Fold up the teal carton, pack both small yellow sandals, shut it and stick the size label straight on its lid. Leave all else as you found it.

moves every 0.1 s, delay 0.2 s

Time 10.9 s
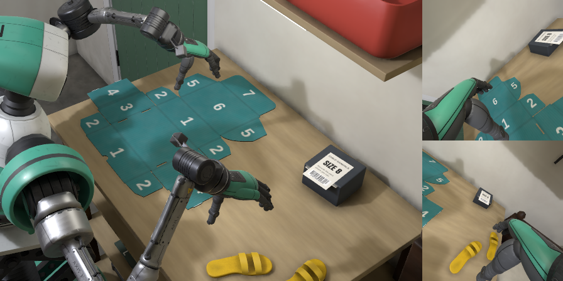C543 R513739454500600499588500548096t515488623i521606624m504606625r487607622l472604602e454751398 L492741568499600500413499451096t515512623i521394624m504394625r487393622l472396602e410720610

hold
R499497500 L499497500
R499491500e500495501 L499491500e502502497
R499484499500500499500e499488501 L499483499500500499500e502500494
R498478499e497480500 L498477499e500492492
R497475499e497475499 L498475499e499488491
R499470500e497469498 L499470500e499484490
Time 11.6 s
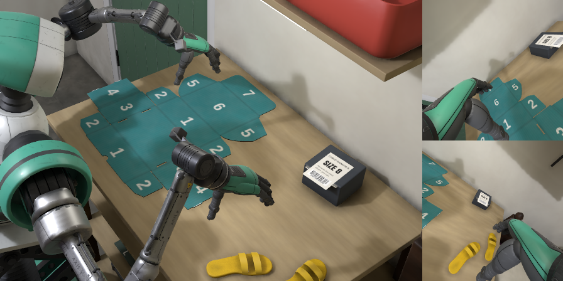C543 R513733454501600499588500548096t515488623i521606624m504606625r487607622l472604602e453746398 L492735568500600500413500452096t515512623i521394624m504394625r487393622l472396602e410719608

R500472500e496469497 L500472500e499483490
R500477500e495473497 L500476500e497483492
R500479500e495476498 L500479500e497483493
R500479500e496476498 L500479500e497483493
R500478500e496476498 L500479500e497484493
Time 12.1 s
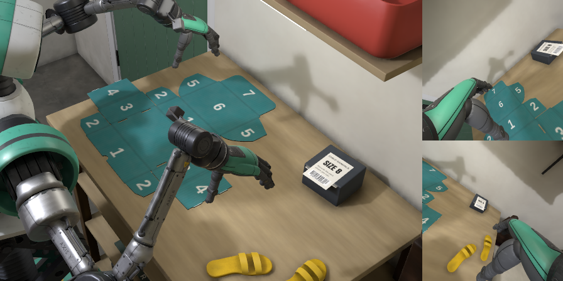C543 R512720454501600499588500548096t515488623i521606624m504606625r487607622l472604602e452731397 L491721567500600500412500452096t515512623i521394624m504394625r487393622l472396602e409710604

R500479500e496475498 L500479501e497483493
R500479501e496475498 L500479500e497483493
R500481501e496477498 L500481500e497484493
R501479500e497475498 L500479500e498484492
R501479500e497475498 L501480501e498484492
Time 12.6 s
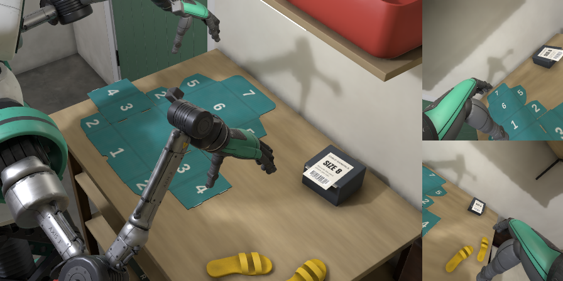C543 R512710454501600499588500548096t515488623i521606624m504606625r487607622l472604602e450720396 L491711567500600500412500452096t515512623i521394624m504394625r487393622l472396602e408703601

R500479500e497476499 L501481501e499485492
R500481501e498478500 L501481500e499487491
R501484501e498482501 L500485500e499489492
R501490500e499489501 L500491501500500501500e500496493
R501497500500500501500e500496502 L501498501e502503494
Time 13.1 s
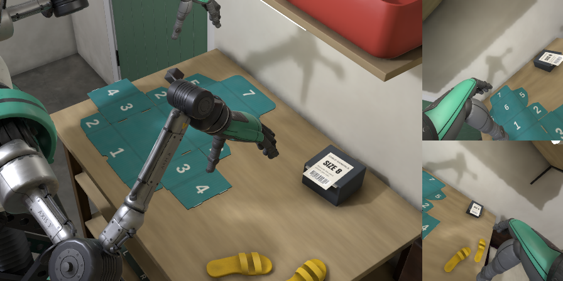C543 R513698454501600499588500548096t515488623i521606624m504606625r487607622l472604602e448705395 L492700568500600500413500452096t515512623i521394624m504394625r487393622l472396602e407694596

hold
L501499500
hold
R498498500
B498501501
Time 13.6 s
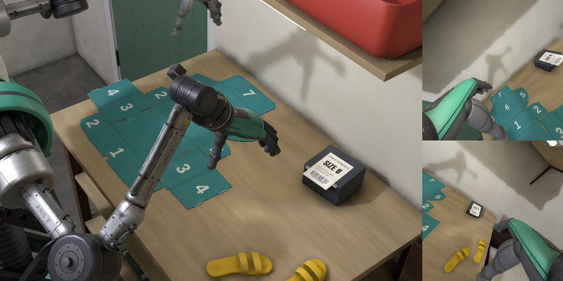C543 R513698454500600499588501548096t515488623i521606624m504606625r487607622l472604602e448705396 L492700568499600500412499452096t515512623i521394624m504394625r487393622l472396602e408694594

B489503509
B475508522
B461512534
B456513538
B462511533
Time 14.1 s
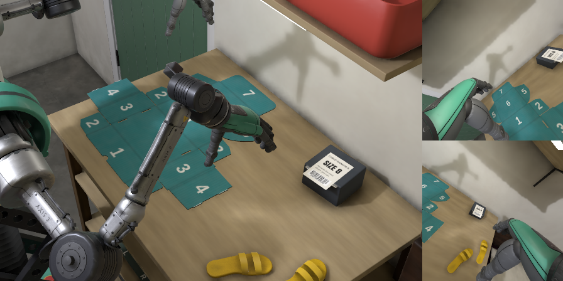C543 R510699459499600499586501552096t515488623i521606624m504606625r487607622l472604602e447705397 L485701572498600500414498448096t515512623i521394624m504394625r487393622l472396602e400694594

B477507521
hold
hold
hold
hold
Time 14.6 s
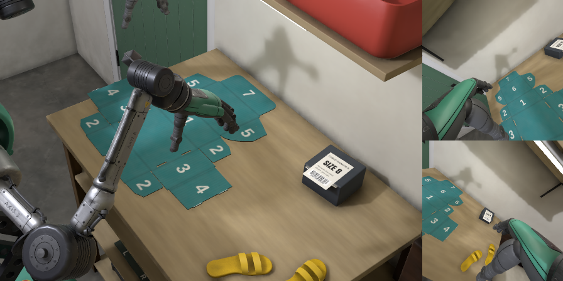C543 R497698467500600499581500558096t515488623i521606624m504606625r487607622l472604602e440705401 L463700577499600500419499442096t515512623i521394624m504394625r487393622l472396602e376694593

hold
hold
hold
hold
hold
